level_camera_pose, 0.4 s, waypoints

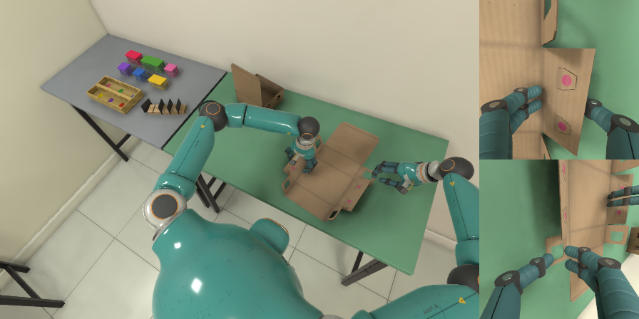R 389 853 425, -45 81 38, -62 -59 52, 15, tips 0 -16 145, 12 16 147, -12 16 147. L 123 891 522, -5 100 4, -77 -6 63, 52, tips 0 36 146, 12 -33 146, -12 -33 146. Base. Camera 1811, -11 84 53, 99 13 0
R597713356455581538438441552015t500500500i500500500m500500500 L531723380495600504423494563052t500500500i500500500m500500500 B500500500

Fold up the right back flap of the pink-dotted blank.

R598722357456581538438442552015 L531725380494600504423493563062i500488502m500491502
